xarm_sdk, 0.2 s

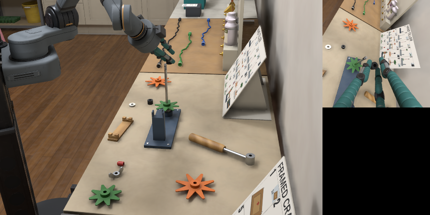R 541 -200 275, 65 37 -67, 59 31 75, 28. Base. Camera 43 -1511 792, 29 84 -46, 94 -35 -4
arm.set_servo_cartesian([540.8, -199.6, 274.6, 131.7, -0.5, 118.8])
arm.set_gripper_position(188)
base.move(0.0, 0.0, 0.0)

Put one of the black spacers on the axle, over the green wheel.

arm.set_servo_cartesian([540.0, -190.0, 273.1, 131.9, -0.1, 118.8])
arm.set_gripper_position(168)
